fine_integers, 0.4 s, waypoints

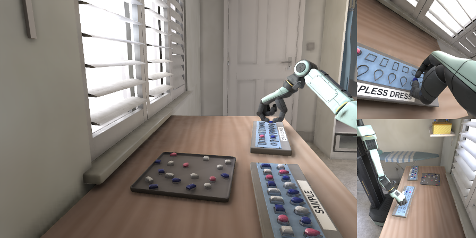R 504 -371 46, 0 0 -100, 96 -27 0, 4, tips 23 38 129, 24 68 131, 8 53 80, -14 50 71. Base. Camera 534 831 333, 31 -93 -22, -95 -31 -3
50373,-37146,4606,-25077,-18914,-72,364,2260,3750,12922,2439,6790,13121,830,5258,8047,-1357,5025,7071,0,0,0

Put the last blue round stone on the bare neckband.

50019,-37629,3993,-25113,-18899,-12,96,2313,4113,12779,2541,6501,12993,826,5260,8037,-1355,5028,7062,78,0,2
